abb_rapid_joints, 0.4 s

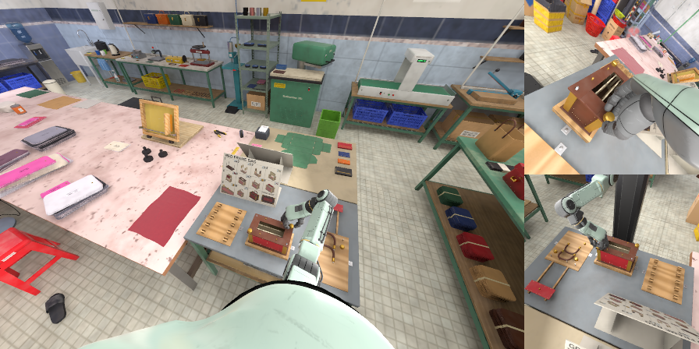R joints 5 27 67 36 -105 -104, 586 64 155, 0 1 -100, -26 96 1, 21, tips 19 36 149, 31 76 150, 8 76 150, -13 48 79. Torso joints 837. Base. Head 23 46. Camera 104 32 1011, 64 27 -72, 39 -92 0
MoveAbsJ [5.3,26.7,67.3,36.2,-105.4,-104.3], vmax, fine, tool0;
g_MoveTo 21.0;
Set_thumb [19.4,35.9,148.7];
Set_index [31.0,76.1,149.9];
Set_middle [8.5,76.0,149.8];
Set_ring [-13.2,48.3,79.4];
Set_torso [836.9];
Set_base [0.0,0.0,0.0];
Set_head [23.0,45.7];

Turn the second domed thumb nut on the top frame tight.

MoveAbsJ [6.3,22.2,74.7,37.2,-100.3,-92.0], vmax, fine, tool0;
g_MoveTo 2.1;
Set_thumb [20.3,49.8,145.0];
Set_index [30.1,69.5,148.1];
Set_middle [7.6,68.8,147.4];
Set_ring [-13.2,48.3,76.4];
